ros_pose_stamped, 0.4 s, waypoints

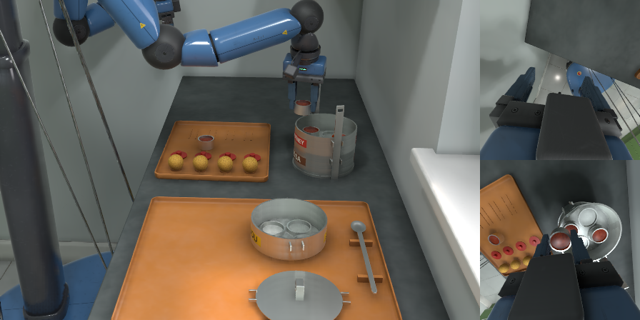R 606 -170 968, 6 17 -98, 93 -38 -1, 41. L 303 356 1002, 15 9 -99, 1 -100 -9, 94. Base. Camera 275 -1475 1494, 12 88 -45, 99 -13 0
right_pose: {position: {x: 0.6058, y: -0.1696, z: 0.9680}, orientation: {x: -0.827, y: -0.554, z: -0.071, w: 0.054}}
right_gripper: {position: 0.0411}
left_pose: {position: {x: 0.3027, y: 0.3561, z: 1.0021}, orientation: {x: -0.996, y: 0.000, z: -0.073, w: 0.046}}
left_gripper: {position: 0.0940}
base: {forward: 0.0000, left: 0.0000, turn_left: 0.000}

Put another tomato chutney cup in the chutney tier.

right_pose: {position: {x: 0.6800, y: -0.1802, z: 0.9610}, orientation: {x: -0.905, y: -0.416, z: -0.078, w: 0.037}}
right_gripper: {position: 0.0372}
left_pose: {position: {x: 0.3027, y: 0.3563, z: 1.0021}, orientation: {x: -0.996, y: 0.000, z: -0.073, w: 0.046}}
base: {forward: 0.0001, left: -0.0001, turn_left: 0.000}
